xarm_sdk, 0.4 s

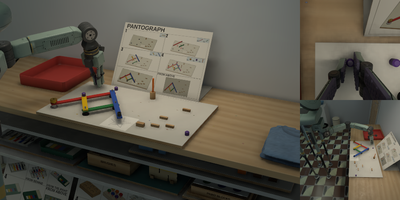R 902 -44 41, 26 -2 -97, -6 -100 0, 14. Base. Camera -768 -976 753, 85 35 -39, 38 -92 0
arm.set_servo_cartesian([901.5, -43.6, 40.7, 179.8, -14.9, -3.6])
arm.set_gripper_position(98)
base.move(0.0, 0.0, 0.0)

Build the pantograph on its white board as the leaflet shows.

arm.set_servo_cartesian([880.8, -70.9, 86.0, 180.0, -14.5, -13.4])
arm.set_gripper_position(50)
